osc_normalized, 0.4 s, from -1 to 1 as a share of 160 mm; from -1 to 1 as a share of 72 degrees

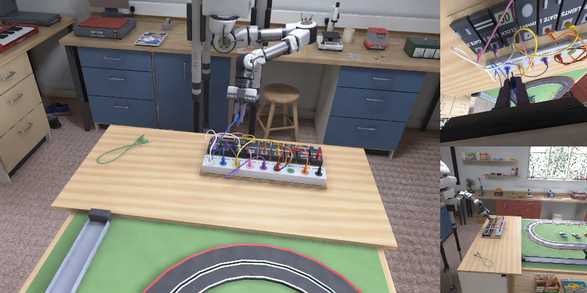R 617 117 187, 56 -3 -83, 5 100 -1, 12. Base. Camera 1780 203 890, -80 -11 -58, -15 99 2

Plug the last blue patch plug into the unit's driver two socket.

[-0.085, 0.235, -0.488, -0.023, -0.122, -0.198, 1.00, 0.000, 0.000, 0.000]
